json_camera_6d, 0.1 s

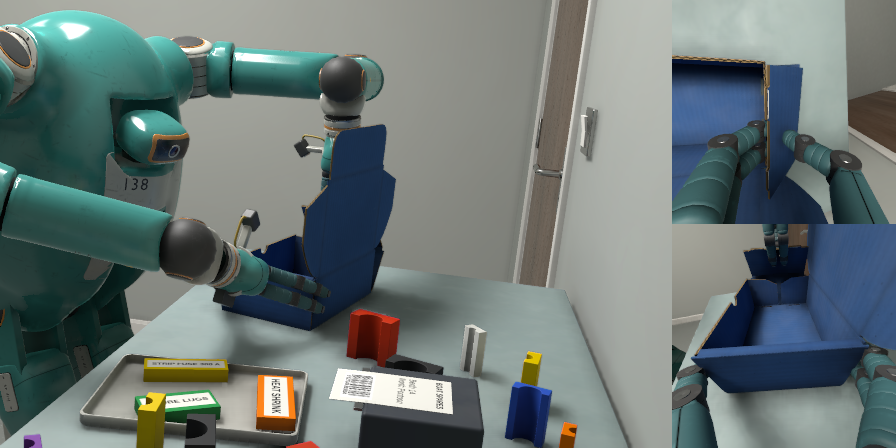R -93 92 1192, 36 27 89, 90 17 -41, 126, tips 0 -83 140, 12 80 143, -12 77 144. L 11 -7 1387, 0 93 37, 44 -33 84, 0, tips 0 6 142, 12 -9 145, -12 -9 146. Base. Camera 393, 9 -97 -21
{"right": {"position": [-0.093, 0.092, 1.192], "rotation": [0.264, -0.948, 0.176, 0.895, 0.173, -0.411], "gripper": 0.126, "thumb": [0.000, -0.083, 0.140], "index": [0.012, 0.080, 0.143], "middle": [-0.012, 0.077, 0.144]}, "left": {"position": [0.011, -0.007, 1.387], "rotation": [-0.900, -0.158, 0.407, 0.437, -0.334, 0.835], "gripper": 0.000, "thumb": [0.000, 0.006, 0.142], "index": [0.012, -0.009, 0.145], "middle": [-0.012, -0.009, 0.146]}, "base": [0.000, 0.000, 0.000]}

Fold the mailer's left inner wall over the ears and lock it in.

{"right": {"position": [-0.093, 0.095, 1.194], "rotation": [0.271, -0.946, 0.176, 0.894, 0.180, -0.410], "gripper": 0.126, "thumb": [0.000, -0.066, 0.148], "index": [0.012, 0.071, 0.148], "middle": [-0.012, 0.059, 0.151]}, "left": {"position": [0.000, -0.012, 1.362], "rotation": [-0.899, -0.159, 0.408, 0.436, -0.383, 0.814], "gripper": 0.000, "thumb": [0.000, -0.004, 0.137], "index": [0.012, 0.000, 0.141], "middle": [-0.012, 0.002, 0.140]}, "base": [0.000, 0.000, 0.000]}
